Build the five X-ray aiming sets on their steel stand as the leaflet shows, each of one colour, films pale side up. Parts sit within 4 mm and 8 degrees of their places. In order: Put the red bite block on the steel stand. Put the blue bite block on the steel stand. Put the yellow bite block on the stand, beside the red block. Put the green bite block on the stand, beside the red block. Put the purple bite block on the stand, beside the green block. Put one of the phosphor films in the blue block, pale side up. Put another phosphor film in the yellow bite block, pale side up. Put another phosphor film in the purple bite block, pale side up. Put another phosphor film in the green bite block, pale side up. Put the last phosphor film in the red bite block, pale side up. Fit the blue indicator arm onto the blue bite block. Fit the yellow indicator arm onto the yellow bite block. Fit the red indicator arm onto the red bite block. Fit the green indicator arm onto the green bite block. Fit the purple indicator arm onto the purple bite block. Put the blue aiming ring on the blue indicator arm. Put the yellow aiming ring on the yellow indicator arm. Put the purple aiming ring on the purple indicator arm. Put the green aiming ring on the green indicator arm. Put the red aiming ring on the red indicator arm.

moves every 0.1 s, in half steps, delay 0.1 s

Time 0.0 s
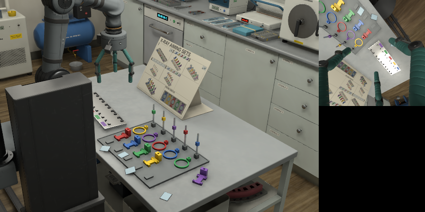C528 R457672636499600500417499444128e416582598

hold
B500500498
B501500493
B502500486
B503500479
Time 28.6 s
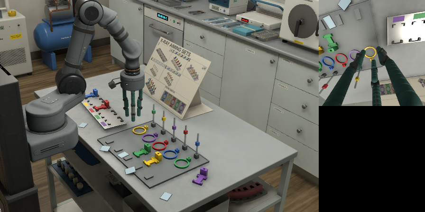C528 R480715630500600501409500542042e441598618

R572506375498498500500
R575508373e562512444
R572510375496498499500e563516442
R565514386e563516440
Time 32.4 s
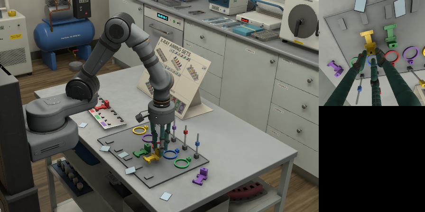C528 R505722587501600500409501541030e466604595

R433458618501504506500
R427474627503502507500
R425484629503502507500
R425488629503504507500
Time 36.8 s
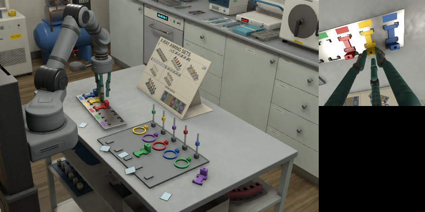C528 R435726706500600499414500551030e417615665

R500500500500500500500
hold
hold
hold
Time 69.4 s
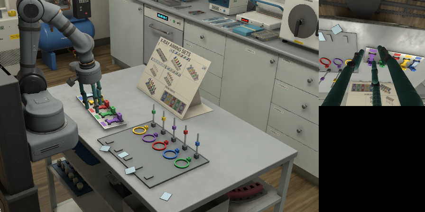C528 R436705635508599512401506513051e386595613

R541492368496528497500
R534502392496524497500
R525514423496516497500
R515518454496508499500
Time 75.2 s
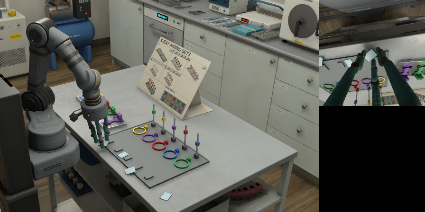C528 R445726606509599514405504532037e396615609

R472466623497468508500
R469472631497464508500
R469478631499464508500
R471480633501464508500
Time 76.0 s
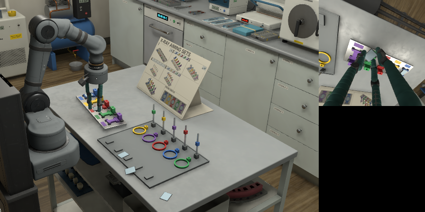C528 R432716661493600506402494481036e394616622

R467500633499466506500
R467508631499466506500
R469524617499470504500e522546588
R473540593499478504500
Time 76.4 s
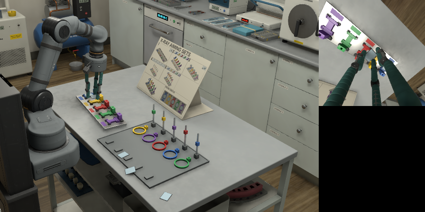C528 R425716689488599500410489457037e402623640

R478544557502486502500
R488540529
R495524509504498501500
R498508502
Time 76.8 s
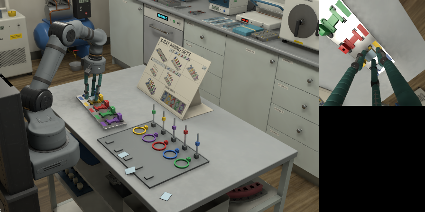C528 R422725699487599497414487450036e404631653

hold
hold
hold
R502504502502500502500
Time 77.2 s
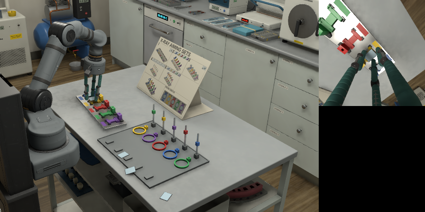C528 R422725699487599498415488450036e404631653

R504508503502498502500
R504510503502498502500
R502510502502500502500
R504508499500502500500
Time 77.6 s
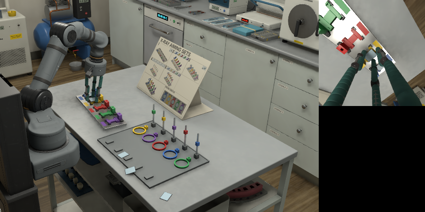C528 R422727700485599500415487449037e405632653

R508504497
R507502497499498496500
R504502499499494494500
R502504502495496491500
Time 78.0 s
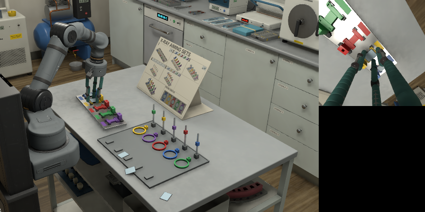C528 R423728699487599499415488448036e405632653

R504504503491500491500
R504504503491502493500
R504506503495502495500
R504504501497502495500
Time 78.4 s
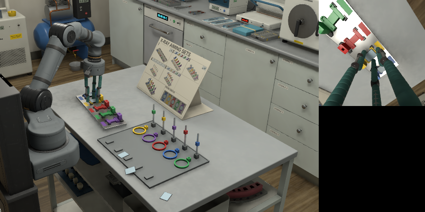C528 R423728700492599493414490449036e404633656

hold
hold
R500500500500500500500
hold
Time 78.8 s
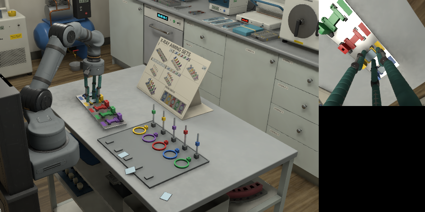C528 R423728700493599492414490450036e403633657

hold
hold
R502500500500500500511
hold
hold
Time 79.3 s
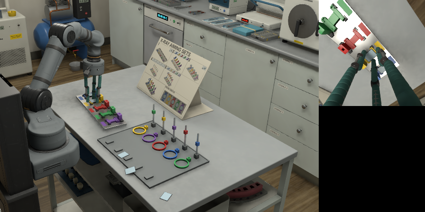C528 R423728699493599492414490450039e403633657

hold
hold
R502482500
R508454503
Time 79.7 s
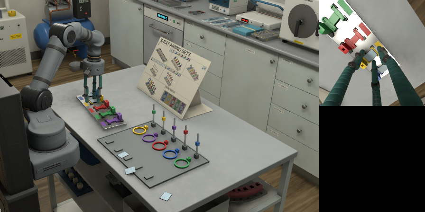C528 R423728700493599492414490450048e403633657

R535440483502516500500
R572446448502540500503
R597460417502556500500
R601478399500562498500
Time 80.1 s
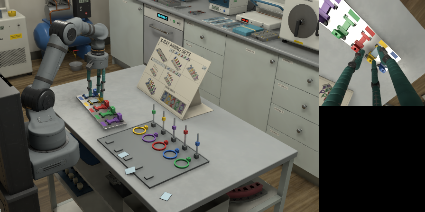C528 R431717695493600494408491462048e407628651

R594492392500560498500
R589496385498560498500
R585500383498558498500e527494449
R584504379498556498500
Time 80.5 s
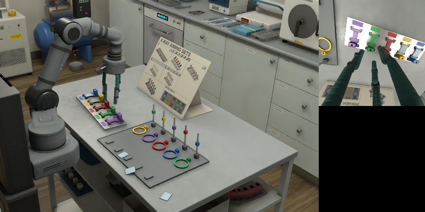C528 R452714672492600499401492508051e414623637

R578504378498556498500
R578504376498556498500
R577506374496554497500
R573506371496554497500
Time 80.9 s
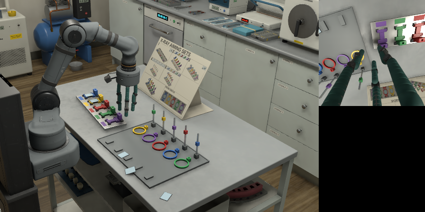C528 R470715645494600503413493549051e421622626

R569508370498554498500
R567508370498554498500
R563508370496554497500e553518451
R562510365496554497500
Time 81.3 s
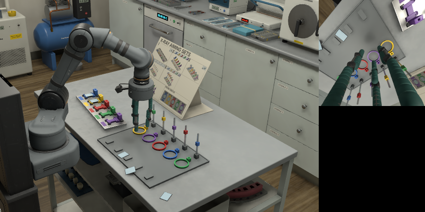C528 R485716617496600504440494580051e433622616

R557510367496552497500
R558512365496554497500
R554512364496554497500
R550512362496554497500
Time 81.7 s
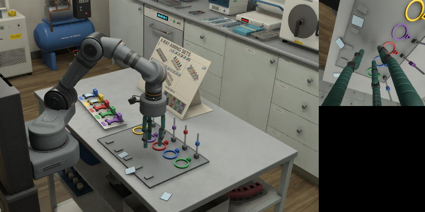C528 R498718588498600503477496597051e446627603

R546514363496552497500
R540518362496552497500
R533522369496550497500e547544422
R524526376496548497500
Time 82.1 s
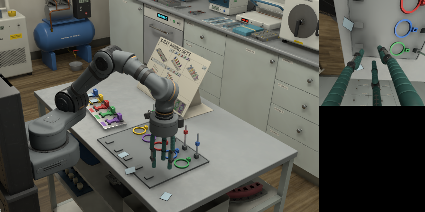C528 R508722557499600502518498598051e460633586

R513532407496536497500
R508534445498520498500
R504526474498510498500
hold
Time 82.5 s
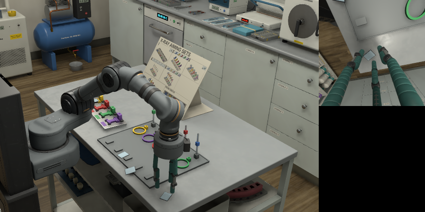C528 R511729535500600501545499589051e468642572

hold
hold
hold
hold
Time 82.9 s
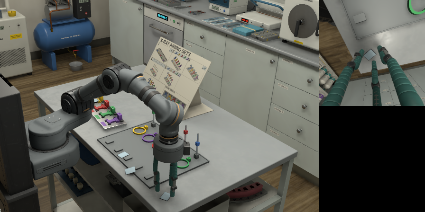C528 R511730535500600500546500589051e467642572

R500502500
R502506500
R504510501
R504510501
R502510498
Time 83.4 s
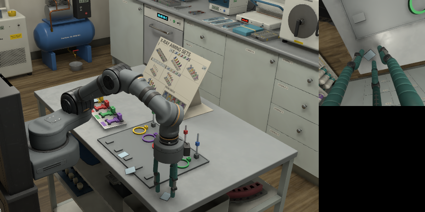C528 R512731535500600500546500589051e468643572

R500510500
R500510500
R500508500
R500506500
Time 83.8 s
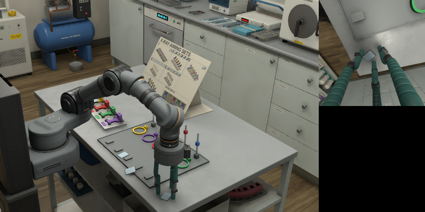C528 R512733535500600500546500589051e468644571

R500506500
R500506500
R500500500
hold
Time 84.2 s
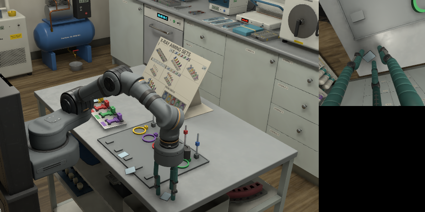C528 R512734535500600500546500589051e468644571

hold
hold
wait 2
R502500500500500500484
hold
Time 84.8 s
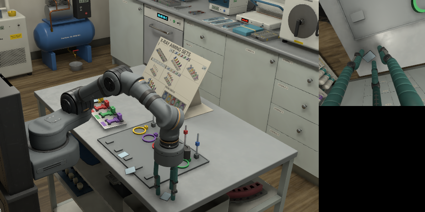C528 R512734535500600500546500589051e468644571

hold
hold
hold
hold
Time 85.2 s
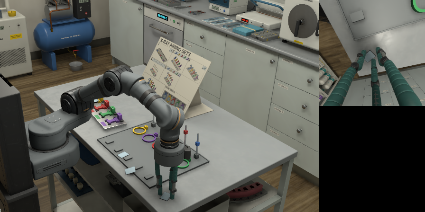C528 R512734535500600500546500589037e468644571

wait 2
R500478516500492500500
R501458538498480500500
R499454579498458500500
R490462612500438500500
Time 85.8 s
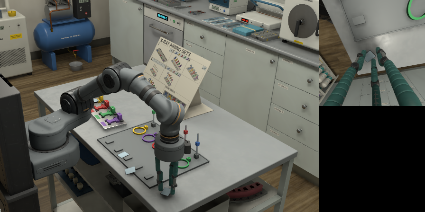C528 R512728541501600499535500593037e465639578

R481468633500426498500
R471474635500424498500
R461478634502422498500
R455480635504422501500
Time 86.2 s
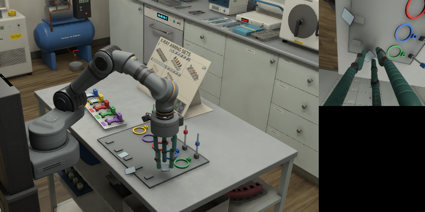C528 R507721569503600500480500598037e452630596

R447482632504422501500
R441482631504420501500e431476559
R436484624504422501500e432482551
R430486623504422501500
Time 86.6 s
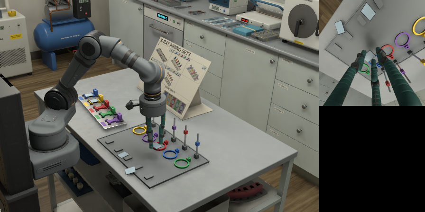C528 R497718595504600504434500575037e441625607

R425488619504424503500
R419488616504424503500
R413492613504424503500
R408496608504426503500
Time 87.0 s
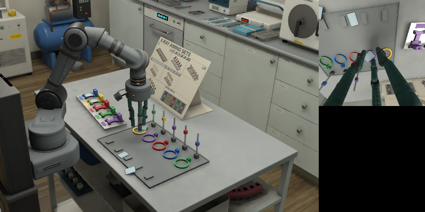C528 R478714624500600507402499517037e421619618

R403502601504428503500
R398510593503432505500
R402526577503442505500
R417542559503454505500
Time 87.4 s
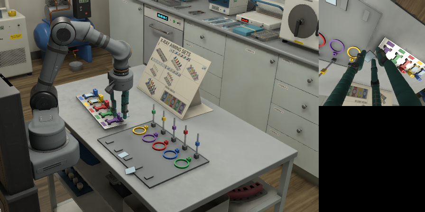C528 R459715643495600508405498470037e411618622

R449548533504474503500
R480546511
R496528501e506512503
hold
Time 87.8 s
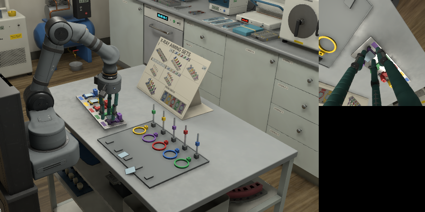C528 R447726651492599508414497450037e408620625

R500498500500500500500
hold
hold
R502500500499500504500
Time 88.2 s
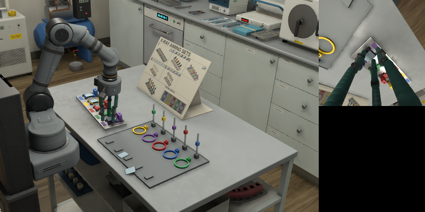C528 R447726651492599508414497450037e408620625

R502498502497500508500
R504500503497500510500
R504506503
R502510502
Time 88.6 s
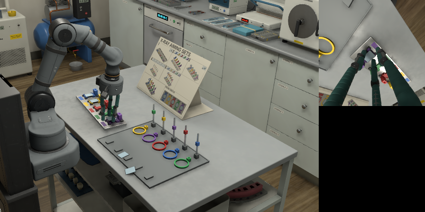C528 R447726652487599506414491450037e412621627

R500510500
R500508500500502500500
R506504499
R508506497500500498500
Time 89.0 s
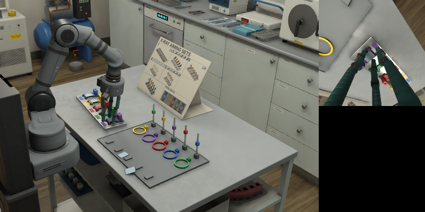C528 R448727652487599506414492450037e413621627

R508506497499496494500
R504506499495496491500
R504508501491498491500
R504508501491500491500
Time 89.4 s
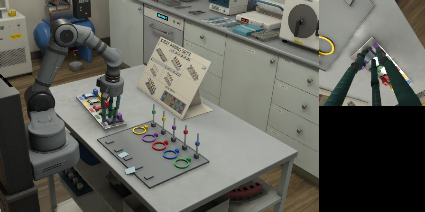C528 R448728652491599504414494449037e411621628

R504508501493502493500
R504502499502500502500
hold
hold
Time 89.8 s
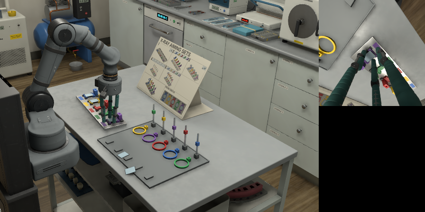C528 R448728652492600502414494449037e411621628

hold
hold
hold
R501492494502498502500
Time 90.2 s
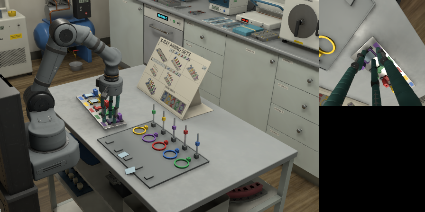C528 R448728652492600502414494449037e411621628

R499482494505496507500
R499486496505498507500
hold
hold
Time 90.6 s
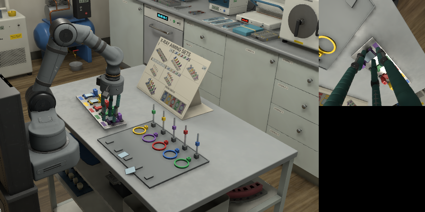C528 R448726651488599505415493448037e411621627

hold
hold
R500500500502500502500
R498504502501498506500
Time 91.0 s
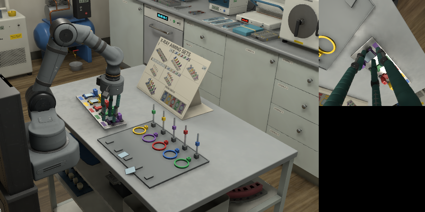C528 R448726651488599506415492448037e412621627

R498508502501498506500
R500512502
R502508500500502500500
R506504499
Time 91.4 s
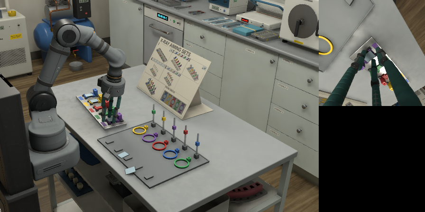C528 R448727652485599506415490447037e414621627

R508504499500500498500
R506504499499496494500
R506506499495494491500
R504506499491498491500
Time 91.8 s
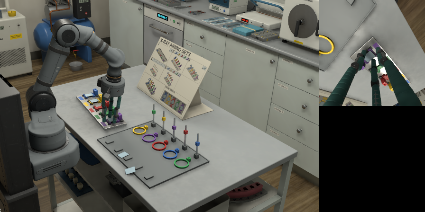C528 R448728651488599505416492446037e414621627

R504506501491502491500
R504506501493504493500
R504506501
hold
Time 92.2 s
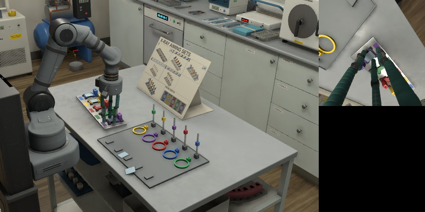C528 R448728652493600499415494447037e411621629

hold
R500494498507502507500
R496482497514502512500
R496484497513500510500
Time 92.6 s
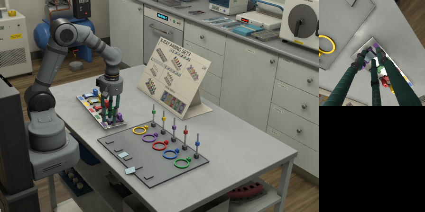C528 R448727652490599503415493448037e411621628

hold
hold
hold
hold
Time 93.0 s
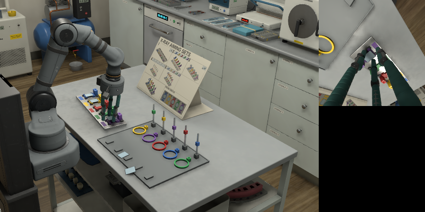C528 R448725651487599507415492447037e412620626

hold
R500504502
R501508504502502500500
R502510502
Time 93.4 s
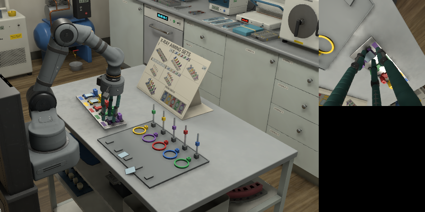C528 R448726652487599507415492447037e412621626

R500510498500502500500
R504508499
R508502499
R508502499499498496500
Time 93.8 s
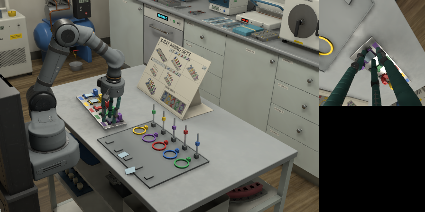C528 R448727652486599508415492448037e414621627

R506504499497494492500
R504504499495496489500
R504504499492500489500
R504504501491502493500
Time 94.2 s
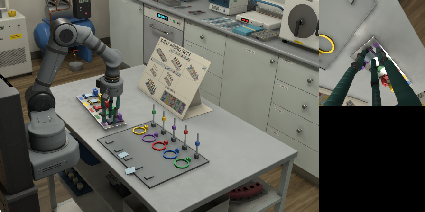C528 R448728652493600504415496447037e411621627

R504504501493502495500
hold
hold
R502500500500500500500
